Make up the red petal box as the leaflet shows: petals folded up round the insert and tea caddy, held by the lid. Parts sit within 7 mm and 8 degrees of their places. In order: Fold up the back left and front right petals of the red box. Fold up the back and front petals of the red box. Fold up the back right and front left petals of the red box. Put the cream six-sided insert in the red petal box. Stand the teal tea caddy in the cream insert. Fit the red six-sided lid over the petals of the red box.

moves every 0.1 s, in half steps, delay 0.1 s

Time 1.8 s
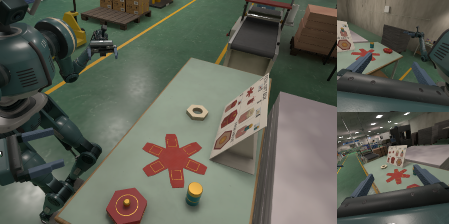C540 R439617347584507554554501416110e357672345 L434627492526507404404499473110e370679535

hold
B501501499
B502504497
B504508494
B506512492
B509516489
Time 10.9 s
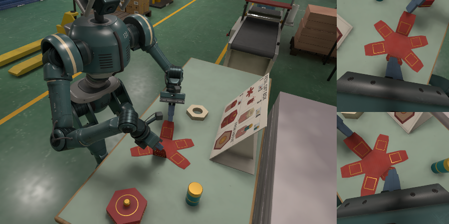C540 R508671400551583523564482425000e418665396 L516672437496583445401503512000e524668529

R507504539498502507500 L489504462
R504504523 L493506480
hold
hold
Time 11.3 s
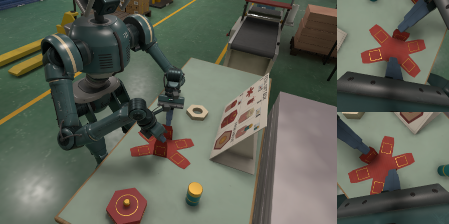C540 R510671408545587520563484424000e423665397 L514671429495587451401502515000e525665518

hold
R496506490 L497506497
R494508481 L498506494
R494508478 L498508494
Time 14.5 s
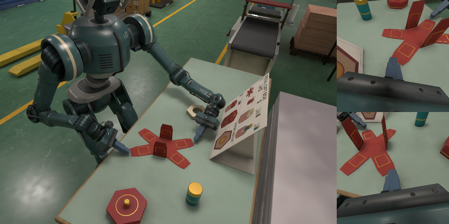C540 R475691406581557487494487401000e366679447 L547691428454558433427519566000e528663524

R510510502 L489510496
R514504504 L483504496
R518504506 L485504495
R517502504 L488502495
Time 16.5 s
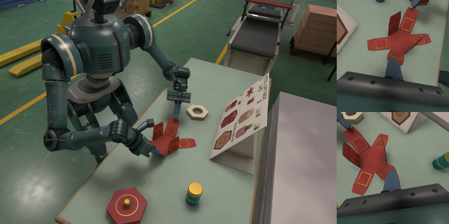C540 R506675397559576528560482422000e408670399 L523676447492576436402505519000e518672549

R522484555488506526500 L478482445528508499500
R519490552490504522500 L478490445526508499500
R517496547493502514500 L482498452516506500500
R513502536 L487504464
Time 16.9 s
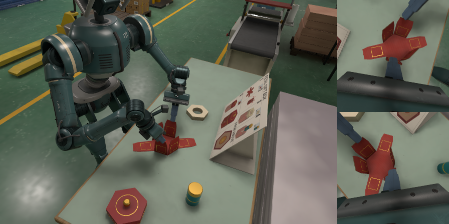C540 R510670408547586520560485422000e421665397 L519671436490587451403503524000e525666527

R507504520 L493506480503500500500
hold
R500502500
hold
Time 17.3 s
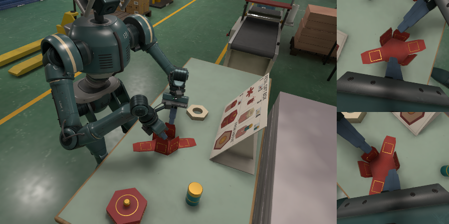C540 R511670412546587519560485421000e424665398 L518671432490587452403502525000e526665521

hold
L497506497
L498506494
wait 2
R498498494 L502502506
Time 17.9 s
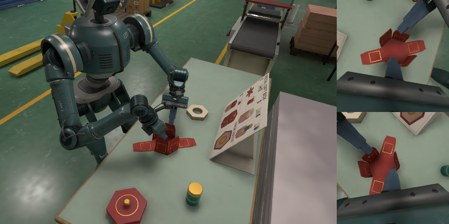C540 R511670411546587519560485421000e424665398 L517671432490587452403502525000e525665520

R494494484 L505498515
R484482469503502497500 L516486531497502500500
R470478457505506496500e472500490 L528478542494506500500e511500541
R450494464508516488500 L548492537486516499500e507504557
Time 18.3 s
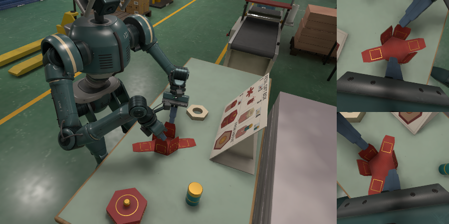C540 R510669408546586520560486421000e423664396 L519670435490587452403502525000e526665523

R435520477513524481500 L564514522477524501500
R427534486516528478500 L570528511472528501500
R428538493516528478500 L569534504472528501500
R431542506514530477500e376540573 L567540492473526499500
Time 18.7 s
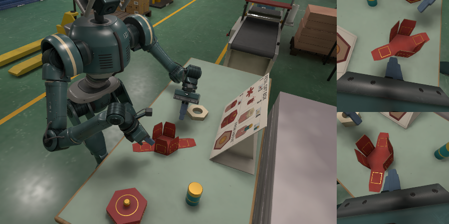C540 R497671402559579518545487412000e404671400 L531671440481579442408507539000e527666535

R435548519514530477500e380536596 L564544479472526498500
R438556535516528478500e384528619 L558550463472528498500
R441560545516526478500 L554554453473528499500
R451552545513522481500 L546548455476524500500
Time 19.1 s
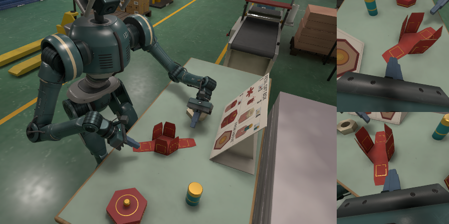C540 R485679405573567513526490404000e378678419 L543679437470568433416514552000e526666536

R462540536509518487500 L532536464482516497500
R480522520 L517520480490508498500
hold
R501502502500500500500
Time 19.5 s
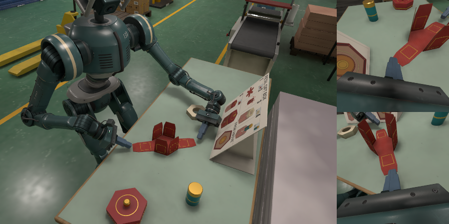C540 R476689413582557506510496401000e364677439 L551688429459557429425524562000e527665526

hold
R498502501 L500500500
hold
R500502500 L499502498
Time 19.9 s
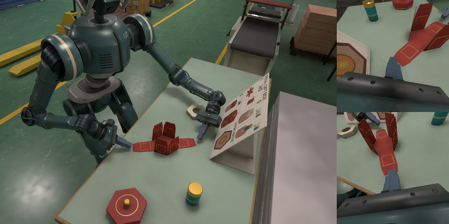C540 R476689413582556506510496401000e364678439 L551688429459557429425524562000e527665526

R503508497 L496512495499496498500
R506516498500502500500 L493522495499492496500
R507518499 L492522497
R507516502 L493514498
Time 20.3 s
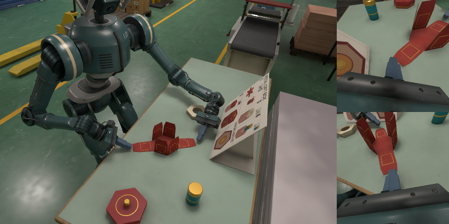C540 R476691413582557506509496401000e365678440 L551691428462557427424525559000e526666527

R511508501 L489508496
R515506503 L485504497
R520506504 L483504496
R517504504 L486502496
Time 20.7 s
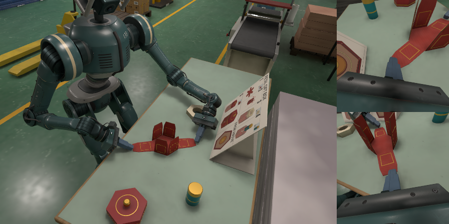C540 R478692413582556505509496400000e366679440 L548692427463557427423526559000e524667528

R514494501 L489492496
R516480497500498500500 L486478496e499502496
R520462483500488506500 L477464498508504503500e505496493
R523452469500480513500 L465458499518504503500
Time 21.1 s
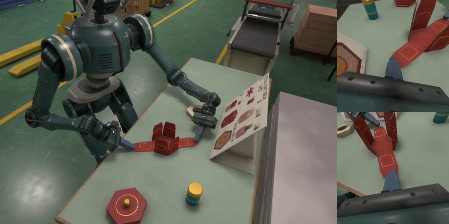C540 R479691413582558505509496401000e368680439 L548691428465558427423526558000e524668529

R530454461499474517500 L455460497523504502500
R535458464499474520500 L451464495524502500500
R541456480497480524500 L444464487527504498500
R547456499494488526500 L442462479529508494500
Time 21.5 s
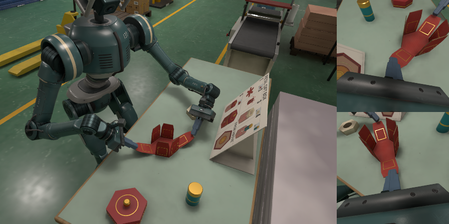C540 R483681406571568518527497404000e380678416 L542681428465568436423519561000e528664527

R550464512492494528500 L440470473529508491500
R550472518491498526500e610480463 L442480473526508491500
R550482521493500525500e600476472 L445488473523506490500
R550488521494500521500e582466466 L449494475521506490500
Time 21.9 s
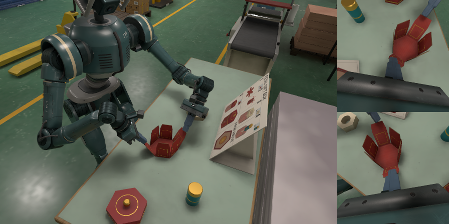C540 R493673407556581518533498406000e402673402 L531672424468581452427511567000e531657517

R541496517496500514500e556472476 L458500479512504492500
R533502514 L467504483
R519504507 L482504492
R507504502
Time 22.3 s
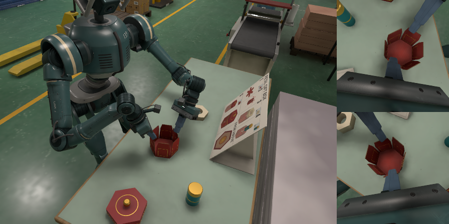C540 R501671411547587515533498406000e416668398 L522671420471587460430509570000e530655510

hold
hold
R504504502 L511504504
R508504503 L521506509
R508506503 L525506510
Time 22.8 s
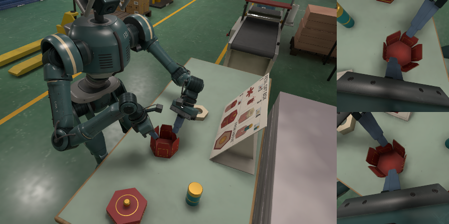C540 R502671412547587515533498406000e417668398 L522671420471587460430509571000e530655509

R507506502 L521506509
L512508505
R500504500 L507506502
R495500497 L503498500
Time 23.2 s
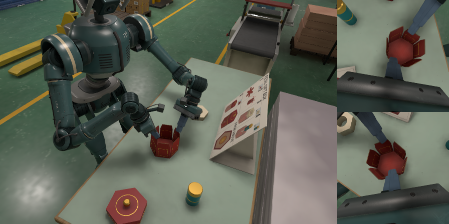C540 R504671412547587515533498406000e418668398 L525671421471587460430509570000e531654511

R485494492500500500500e481490482 L507488502e500498494
R470482481500500497500e463480466 L525478513502498499500
R458470467502500493500 L546474526503496500500
R459472446508496485500 L567484547507486499500
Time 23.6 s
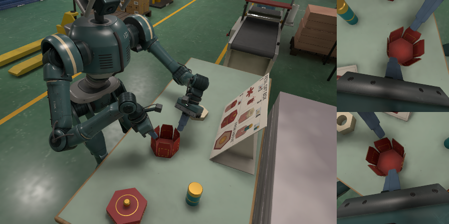C540 R501669410548587515533498406000e414666395 L527669422472587460429509570000e532654511

R464482428513494475500 L579498567511478498500
R468490417515494468500 L575508581514472498500
R472492419515494466500e427510516 L566516588516472497500
R477494430512494471500 L551522596517474496500e517494581
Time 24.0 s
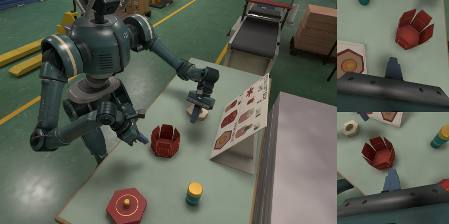C540 R493665397560576523536500407000e398664392 L543668435478590463420505560000e537651520

R481496445510494478500 L538526602517476496500e513494589
R489498469505498488500 L526528607517480496500
R496500490 L519530608517482496500
L515530606516484494500
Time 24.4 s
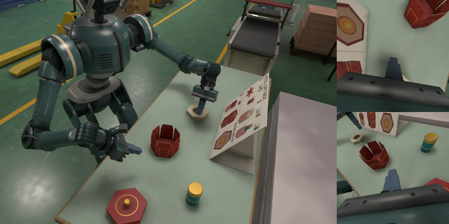C540 R489664385571563531539501408000e390666395 L552673456487595471411501545000e539650538

L514528604515486495500
L509522587513488497500
L506516561510492496500
L503510531506496498500
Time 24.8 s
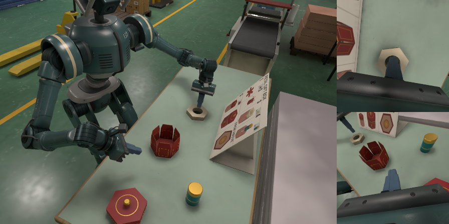C540 R489663385571563531539500408000e390666395 L554678477493598480406501535000e538649556

L502504511
hold
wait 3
L502500499
hold
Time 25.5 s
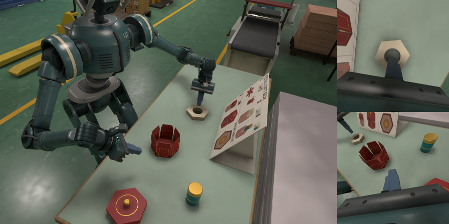C540 R489664385571563531539501408000e390666395 L555679482494598482406501534000e537648560

hold
hold
L500524497500500500512
L500546497
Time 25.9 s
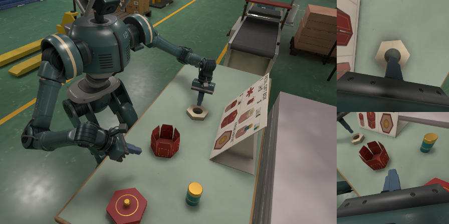C540 R489664385571563531539501408000e390666395 L555680481494598482406501534000e537648559

L500554497e487522500
L498546501501498502500
L489534518504498499500
L476520537506500498500
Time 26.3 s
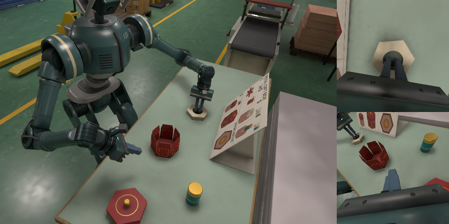C540 R489664385571563531539501408000e390666395 L555690481494598483406500533012e535652560

L468508552507500496500
L462502560510500496500
L460500564513500497500
L460500564513500497500
